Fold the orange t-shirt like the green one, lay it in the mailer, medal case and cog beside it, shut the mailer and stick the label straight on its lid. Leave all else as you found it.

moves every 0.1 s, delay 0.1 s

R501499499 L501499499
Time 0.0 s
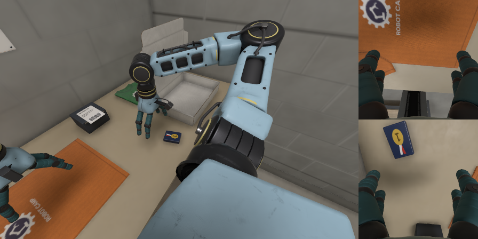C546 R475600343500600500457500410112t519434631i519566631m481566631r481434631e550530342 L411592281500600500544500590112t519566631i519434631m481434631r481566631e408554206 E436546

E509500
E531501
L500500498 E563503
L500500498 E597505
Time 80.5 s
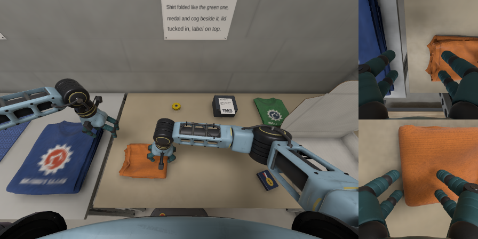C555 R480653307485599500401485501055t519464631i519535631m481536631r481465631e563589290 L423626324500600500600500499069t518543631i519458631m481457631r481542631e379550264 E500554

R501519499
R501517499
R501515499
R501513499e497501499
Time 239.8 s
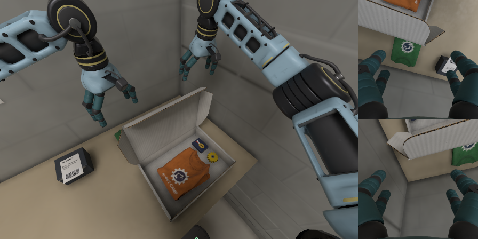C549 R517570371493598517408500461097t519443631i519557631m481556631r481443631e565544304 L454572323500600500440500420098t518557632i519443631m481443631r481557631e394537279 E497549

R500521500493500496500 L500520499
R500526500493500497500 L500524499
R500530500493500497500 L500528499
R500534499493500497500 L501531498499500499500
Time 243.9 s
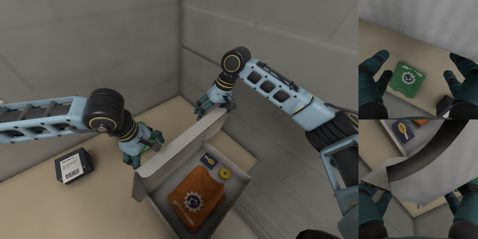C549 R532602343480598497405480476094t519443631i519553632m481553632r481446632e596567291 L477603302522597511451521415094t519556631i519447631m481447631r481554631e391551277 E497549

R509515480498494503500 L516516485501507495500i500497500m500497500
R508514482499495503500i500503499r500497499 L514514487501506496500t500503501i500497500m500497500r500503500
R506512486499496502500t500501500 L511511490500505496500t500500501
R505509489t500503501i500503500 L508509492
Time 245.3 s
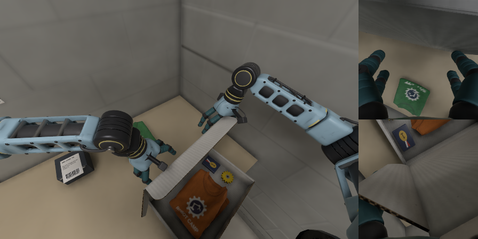C549 R536608336476597492409475468100t519443632i519558631m481557631r481441631e602570287 L483610297530595509444525421100t519558631i519442631m481442631r481558631e392555279 E497549

R506495513 L491493509
R506491514t500499500 L490491510t499500500
R505488513t500499499 L489489510
R503485513 L488487510
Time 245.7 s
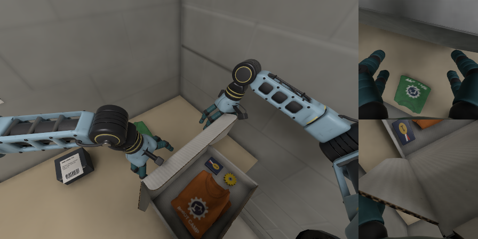C549 R538606340477597492408475468099t519442632i519558631m481557631r481442631e600569288 L480607300530595509445525421099t519557631i519442631m481442631r481558631e390554276 E497549

R500481514 L487485512
R498478515 L486483513
R497475515 L485480514
R496473513 L485477514
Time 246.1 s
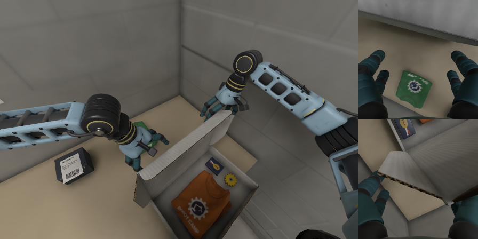C549 R538600345477597492408475468100t519442631i519558631m481557631r481442631e597566291 L476602304530595509445525421100t519557631i519442631m481442631r481558631e387552274 E497549

R496470510 L486474513
R495467507 L487470512
R495464505 L487466510
R495462504e489479510 L487462509
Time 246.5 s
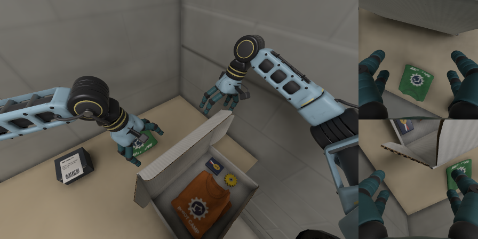C549 R536591348477597493408475468100t519442631i519558631m481557631r481442631e593562294 L472594308530595509445525421100t519557631i519442631m481442631r481558631e386549272 E497549

R495462502e492474508 L487460508
R496464501500501501500t500501500i500499500r500501500e495472506 L487461508500500501500
R497467499499502502500e497473504 L487464509499500503500
R499471498497503504500t500503501i500497501m500498501r500504501e500478501 L486468510498501506500
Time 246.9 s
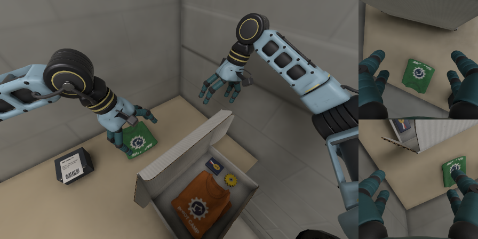C549 R535580349476597493408475469098t519443631i519557631m481557631r481442631e592555296 L468582311529595509445525420100t519557631i519442631m481442631r481558631e386545271 E497549

R500475496496505507500t500507502i500491502m500491502r500510502e502485500 L486470511497501509500
R501478495495506509500t500502500i500498500m500499500r500502500 L485473513497501511500
R502480493494507510500t500507500i500490501m500491501r500510501 L484475514497501512500
R503482490494507510500t500501499i500500499m500501498r500500499 L483477515497501513500i500501500m500501500r500499500
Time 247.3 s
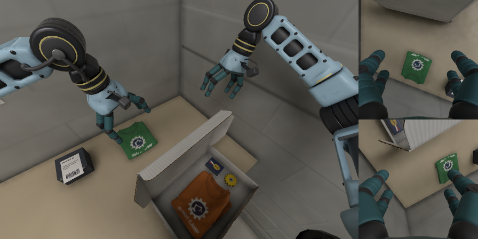C549 R535573348468594490409466476088t519448632i519552632m481553632r481448632e593551296 L463574315520598506442516420100t519557631i519442631m481442631r481558631e389541274 E497549

R504484488494508510500i500500499m500499499 L482479516497501513500
R504486486494508510500t500500499i500500499m500500499r500500499 L481482517497501514500
R505489485494508510500t500505500i500495500m500496500r500506500 L481484518497500514500
R505492487495506509500t500510501i500487501m500488501r500513501 L483488515497500512500
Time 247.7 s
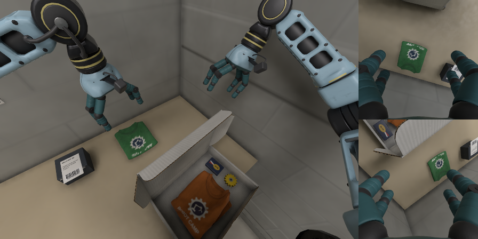C549 R536568344457590487411456486083t519450631i519550631m481551632r481450631e597552293 L457568321506600502439505421099t519557631i519443631m481443631r481557631e393537278 E497549

Rt500499500i500500499m500499499r500500499 L489492510
R502497495498502503500t500497500i500503499m500502499r500496499 L494496504
hold
Rt500498500
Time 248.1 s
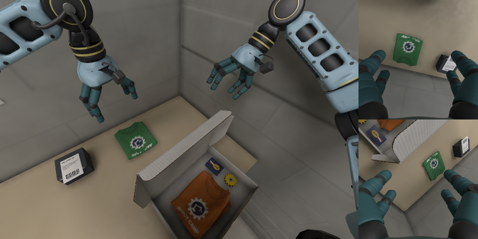C549 R536567342452587486414451490081t519451631i519548631m481549631r481451631e599553291 L454566323500600500439500421099t519557631i519443631m481443631r481557631e395536280 E497549

hold
Ri500501500
hold
hold
R499500499
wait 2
R501497495499501501500m500499500r500501500
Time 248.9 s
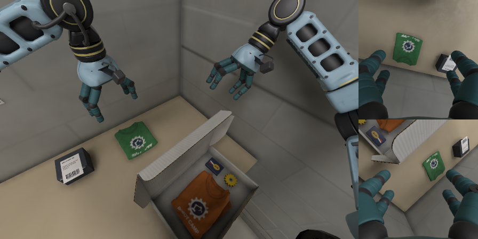C549 R536567342452587486413451490083t519450631i519550631m481550631r481450631e599553292 L454566323500600500439500421099t519557631i519443631m481443631r481557631e396535280 E497549

R502494490498502503500i500498500m500498500r500502500
R503492486497503504500t500504500i500493501m500493501r500508501
R504492484496504505500t500502500i500498500m500499500r500501500
R504491482496505506500t500503500i500495500m500494500r500506500
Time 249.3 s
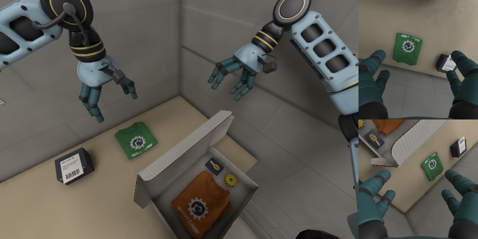C549 R537566339449585485415448494077t519452631i519546631m481546631r481454631e601554290 L454566323500600500439500421099t519557631i519443631m481443631r481557631e396535280 E497549

R504491481495506507500t500500499i500500499m500499500r500500499
R504492479495506507500t500501500i500501500m500501500r500499500
R504492477494507508500i500499500m500499500r500500501
R503493475493507509500t500501500i500501500m500501500r500499500
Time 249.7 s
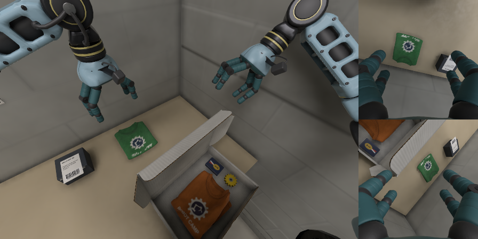C549 R538563334442580485419442502076t519453631i519546631m481546631r481454631e606556285 L454566323500600500439500421099t519557631i519443631m481443631r481557631e396535280 E497549

R502494473492508510500i500499500m500499500r500502500
R500496471492509511500t500504500i500493500m500494500r500507500
R499498470491510512500i500497500m500497500r500503500e524503469
R497502469491510513500t500506500i500491500m500492500r500508500
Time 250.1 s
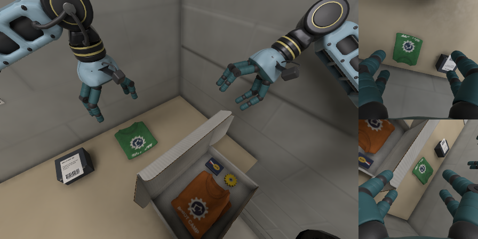C549 R538562326432572485426434515070t519456631i519542631m481542631r481458631e613557277 L454566323500600500439500421099t519557631i519443631m481443631r481557631e396535280 E497549

R494506468490511514500t500503500i500499500m500499500r500501500
R492513467490511514500t500504500i500494500m500494500r500506500
R489520466490511514500t500501500i500499500m500499500r500501500
R488525466489511514500t500501500i500501500r500499500
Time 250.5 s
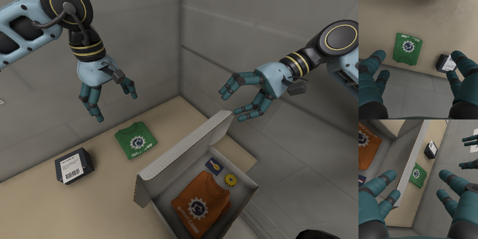C549 R536564316421560487439426529061t519460631i519538631m481538631r481462631e621557264 L454566323500600500439500421099t519557631i519443631m481443631r481557631e396535280 E497549

R486528468490511514500t500501500i500499500m500499500r500501500
R485527472491510513500t500504500i500493500m500494500r500507500
R484525476492509512500t500504500i500497500m500497500r500503500
R482522482495505509500t500506499i500492499m500491499r500508499
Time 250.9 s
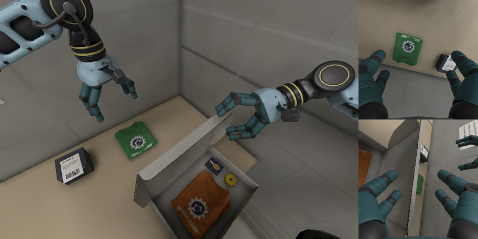C549 R531572308412547491454422543055t519463631i519535631m481535631r481466631e625554252 L454566324500600500439500421099t519557631i519443631m481443631r481557631e396535280 E497549

R481518488497502507500t500503500i500499500m500499500r500501500
R480516493500499505500t500504499i500494499m500494499r500506499
R479513496t500501500i500499500m500499500r500501500
R480512499501498503500t500504500i500494499m500494499r500506499
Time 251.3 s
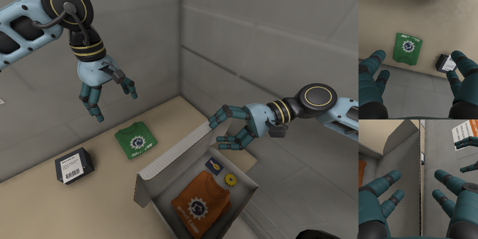C549 R525578305409541491460420545047t519467630i519531631m481530631r481469631e625556252 L454566324500600500439500421099t519557631i519443631m481443631r481557631e396535280 E497549

R480510500501498503500t500500501i500500501m500499500r500501500
R482509502t500501500m500501500r500499500
R483507503501499502500i500500501m500501500r500500501
R484506503501499502500t500502500i500501500r500499500
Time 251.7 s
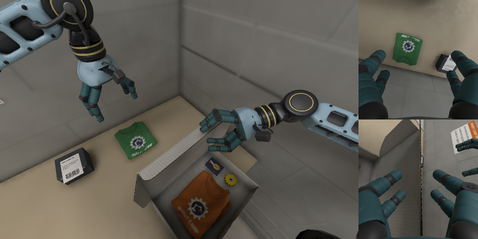C549 R519581306408539490461419544045t519469631i519530631m481530631r481470631e624561256 L454566324500600500439500421099t519557631i519443631m481443631r481557631e396535280 E497549

R485506503
R489504502
hold
hold
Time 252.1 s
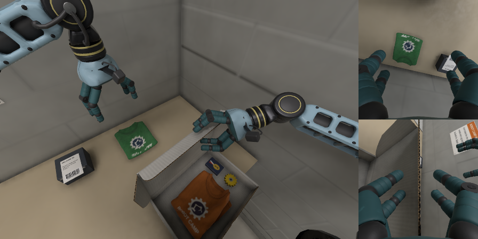C549 R516582307408537489462418543044t519470631i519531631m481530631r481470631e622564260 L454566323500600500439500421099t519557631i519443631m481443631r481557631e396535280 E497549

Ri500499500
hold
R500500499500499500500
hold
hold
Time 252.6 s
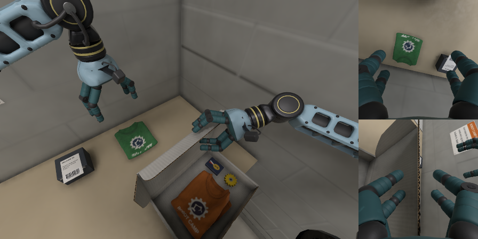C549 R516582307408537489462418543043t519470631i519530631m481530631r481470631e622564260 L454566323500600500439500421099t519557631i519443631m481443631r481557631e396535280 E497549

hold
Rt500505500i500495500m500496500r500504500
hold
Rt500505500i500495500r500504500
Rt500505500i500495500m500496500r500504500
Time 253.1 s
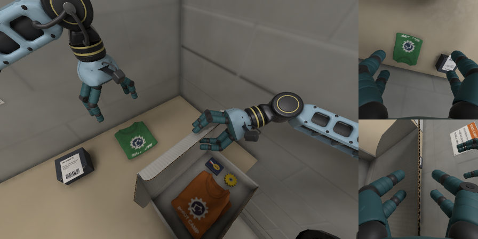C549 R516582307408537488461418543036t519474631i519526631m481527631r481473631e622564260 L454566323500600500439500421099t519557631i519443631m481443631r481557631e396535280 E497549

Rt500505500i500495500m500496500r500504500
Rt500505500i500495500m500496500r500504500
Rt500505500i500495500m500496500r500504500
Rt500505500i500495500m500496500r500504500
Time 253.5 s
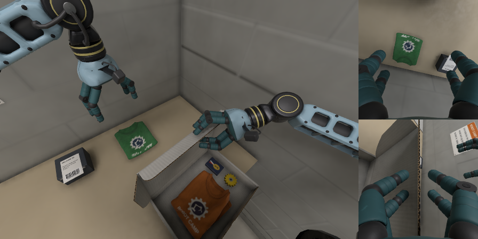C549 R516582307408537489461418543025t519480631i519521631m481523631r481477631e622564260 L454566323500600500439500421099t519557631i519443631m481443631r481557631e396535280 E497549

Rt500505500i500495500m500496501r500504501
Rt500505500i500495500m500496501r500504501
Rt500505500i500495500m500496500r500504500
Rt500505500i500495500m500495500r500505500
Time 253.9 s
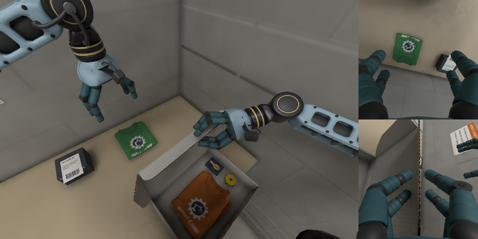C549 R516582307408537489461418543013t519486631i519516631m481518631r481481631e622564260 L454566323500600500439500421099t519557631i519443631m481443631r481557631e396535280 E497549

Rt500505500i500495500m500495500r500506500
Rt500505500i500495500m500495500
Rt500505500i500495500m500495500r500505500
Rt500505500i500495500m500495500r500505500
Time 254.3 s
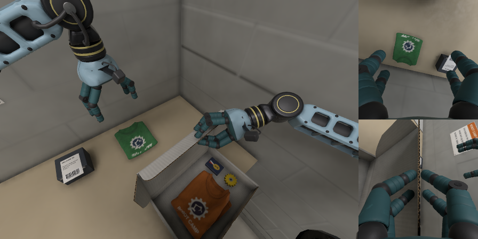C549 R516582307408537489461418543002t519492631i519510631m481513631r481487631e622564260 L454566323500600500439500421099t519557631i519443631m481443631r481557631e396535280 E497549

Rt500501500i500500499m500495500r500505500
Rt500499500m500495500r500505500
Rm500500499r500505500
Rt500511496i500485494m500487494r500512494
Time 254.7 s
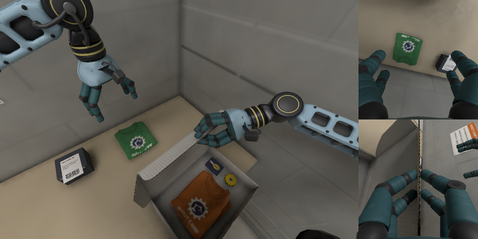C549 R516582307408537489461418543002t519492632i519510631m481510632r481492631e622564260 L454566323500600500439500421099t519557631i519443631m481443631r481557631e396535280 E497549

Rt500520490i500472485m500474484r500524485
Rt500525484i500464476m500464475r500532475
hold
R500499499m500466476r500530477
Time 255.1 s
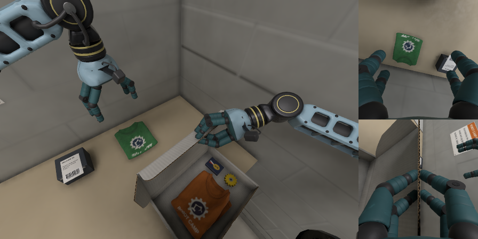C549 R516582307408537488461418542000t519495631i519508630m481508630r481495630e622564260 L454566323500600500439500421099t519557631i519443631m481443631r481557631e396535280 E497549

R499498500t500523485
R499498501
R498498503500501500500
R497498505
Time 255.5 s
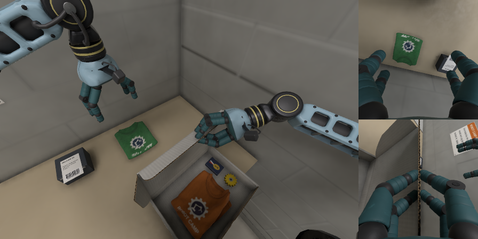C549 R515582307408537488461418543000t519495630i519508630m481508630r481495630e621564261 L454566323500600500439500421099t519557631i519443631m481443631r481557631e396535280 E497549

R495498508
R493498511501501500500
R491499515
R489499519501502500500
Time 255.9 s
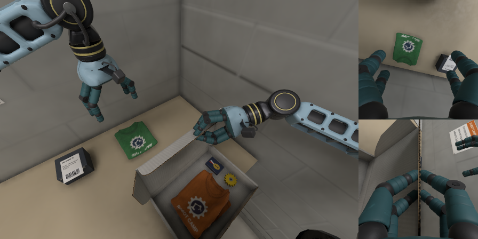C549 R514582310408537489462418543000t519496630i519508630m481507630r481494630e620566264 L454566323500600500439500421099t519557631i519443631m481443631r481557631e396535280 E497549

R487499522i500465475m500468478e487507522
R486499524
R486499525500502500500
R486499526
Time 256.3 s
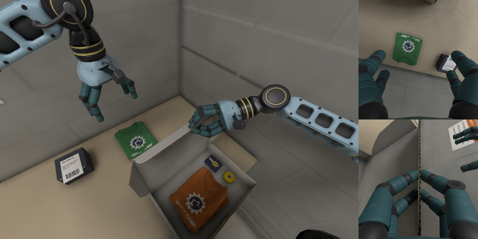C549 R510582317408538491462418544000t519496630i519508630m481507630r481494630e616569270 L454566323500600500439500421099t519557631i519443631m481443631r481557631e396535280 E497549

R486498526501503500500
R486498527
R486499526
R486499526501502501500
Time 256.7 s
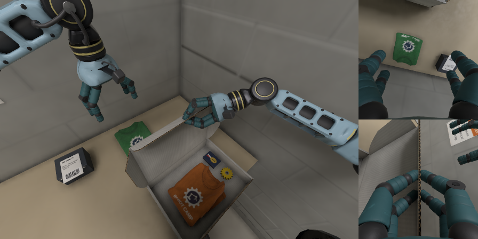C549 R506581326408538492463418544000t519496630i519508630m481507630r481494630e610571277 L454566323500600500439500421099t519557631i519443631m481443631r481557631e396535280 E497549

R487499524
R487499523501502500500
R489499520501502500500
R491499516
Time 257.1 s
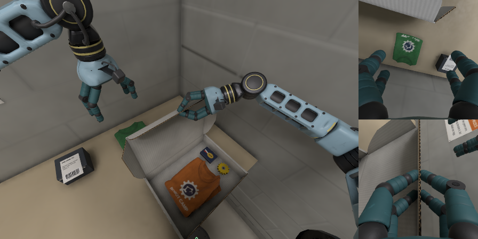C549 R502581333407537494464418545000t519496630i519508630m481507630r481494630e605572282 L454566323500600500439500421099t519557631i519443631m481443631r481557631e396535280 E497549

R493499512500502500500
R495499509
R496500506t500522486i500464474m500469478
R498501504501501500500
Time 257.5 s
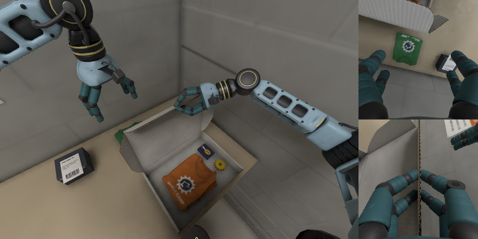C549 R500581338407537495465418546000t519496630i519508630m481507630r481494630e602573285 L454566323500600500439500421099t519557631i519443631m481443631r481557631e396535280 E497549

hold
R499500500
hold
hold
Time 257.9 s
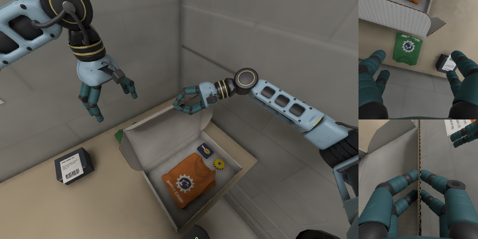C549 R499582339407537496465418545000t519496630i519508630m481507630r481494630e602573285 L454566323500600500439500421099t519557631i519443631m481443631r481557631e396535280 E497549

R500499499
R499499500
R497499502
R495499506
R492499509
R490499512
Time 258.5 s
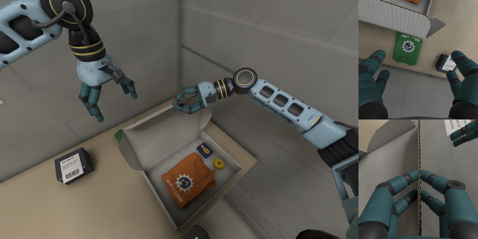C549 R499582340407537496465418545000t519496630i519508630m481507630r481494630e600573286 L454566323500600500439500421099t519557631i519443631m481443631r481557631e396535280 E497549

R488498513e485497512
R489498512
R491498511i500464472
R495499506
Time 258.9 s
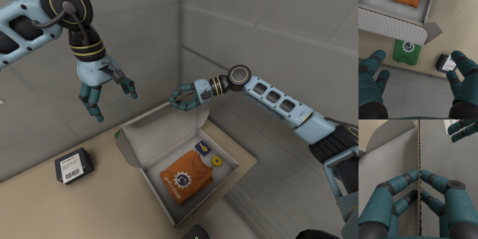C549 R495582344407537495465418545000t519496630i519508630m481507630r481494630e596573290 L454566323500600500439500421099t519557631i519443631m481443631r481557631e396535280 E497549

R500499499501501500500
R505498492
R509498486
R511499484 L500499497500497500500t500498501i500503501m500503501r500497501
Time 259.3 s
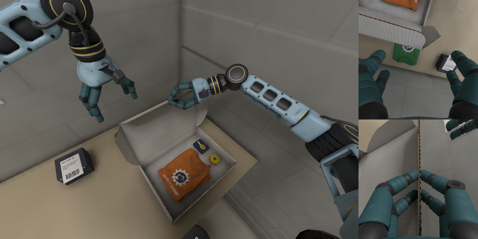C549 R495582344407537496465418545000t519496630i519508630m481507630r481494630e597572289 L454566323500600500439500421099t519557631i519443631m481443631r481557631e396535280 E497549

R511499484 L500500494500491499500t500493501i500510502m500510502r500491502
R508500488t500512494i500479489m500483491r500517490 L499500492501485499500t500497501i500504501m500504501r500497501
Rt500501500i500501500m500499500r500499500 L499500490501480498500t500490501i500515501m500515501r500485501e494497493
R502499496t500498500i500502500m500502500r500498500 L499499489501479498500t500499499i500500498m500500498r500500498
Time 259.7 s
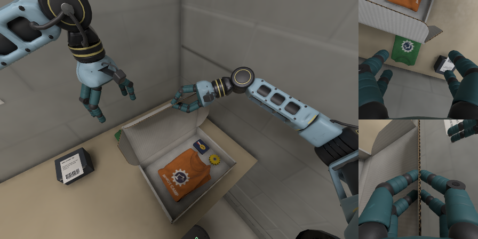C549 R498582340407537496465418545000t519495630i519508631m481507630r481494630e600573286 L454566322500600500447501415088t519553632i519448633m481449633r481552633e394535279 E497549

Rt500496500i500504500m500504500r500496500 L499499489501478498500
R506496498t500499499i500500499m500500499r500500499 L498500489501478498500t500497499i500505499m500505499r500496499
R516491498t500498500i500502500m500502500r500498500 L499500489500478498500t500501500i500499500m500499500r500501500
R526486498t500488500i500511500m500511500r500489500 L499500489500478498500t500495500i500508500m500508500r500492500
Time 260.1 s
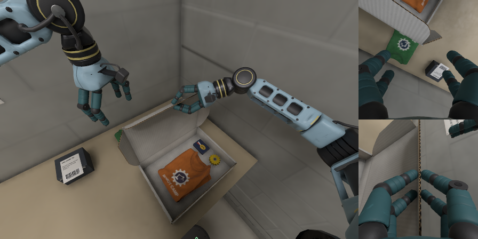C549 R499581340407537496465418545003t519492630i519511631m481510631r481491630e602572285 L453566319502600502468503405080t519549631i519453631m481453631r481548631e392535276 E497549

R531484498t500476501i500523501m500523501r500476501 L499500489500478499500t500499500i500498500m500498500r500501500
R532483499t500488500i500511500m500511500r500489500 L500500490501478499500t500499500i500502500m500502500r500498500
R529485501t500484500i500516500m500517500r500483500e511491493 L499500490501479499500t500494500i500509500m500509500r500491500
R526487503497502498500t500489500r500489500e510489494 L499500490501479498500t500499500i500503500m500503500r500498500
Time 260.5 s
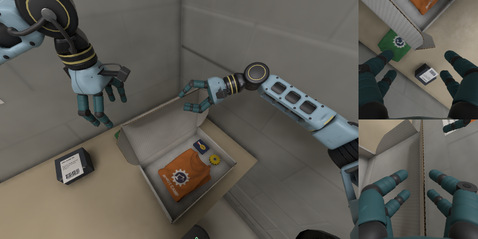C549 R508577340407537497465418545035t519475631i519527631m481525631r481475631e606570282 L453566316503600503491503400077t519548631i519454632m481454632r481546632e390535274 E497549

R523490505494507494500m500510500e510485495 L499500490501479498500t500492500i500511500m500511500r500489500
R520490506491512490500r500494500e510480496 L499500490500478498500t500499500i500500499m500500499r500499500
R519492506489515487500e509478497 L499500489500478498500i500497499m500497499r500502499
R517492507488516486500e507479498 L499500489500478498500t500500499i500496499m500496499r500503499
